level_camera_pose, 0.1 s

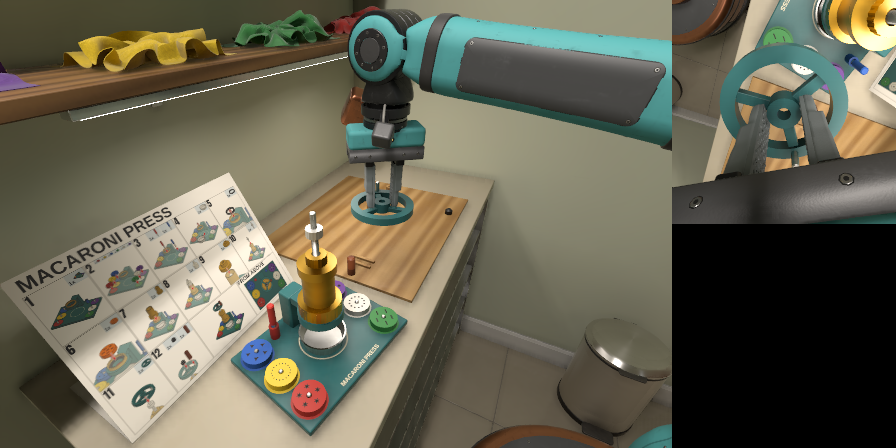R 66 264 504, 0 100 0, -100 0 -7, 27. Camera 559, -2 52 85, 100 4 0
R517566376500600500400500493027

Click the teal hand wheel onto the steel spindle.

R511559370500600500401500514000
